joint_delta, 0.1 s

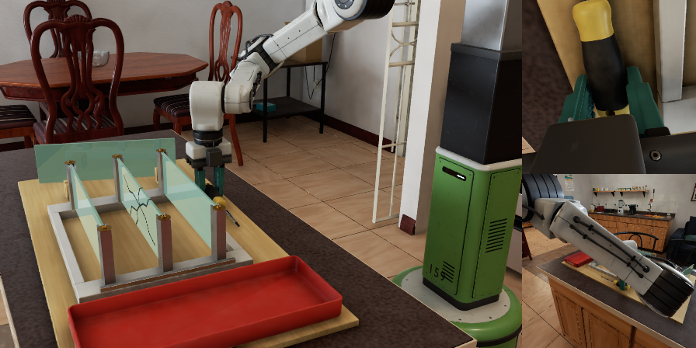R joints 79 63 -119 130 52 -88 -30, 670 -77 30, -1 0 -100, 100 -1 -1, 33. Torso joints 565. Base. Camera 1110 1123 551, -40 -85 -35, -90 43 1

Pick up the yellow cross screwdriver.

R500500499500499501500498 B500500500
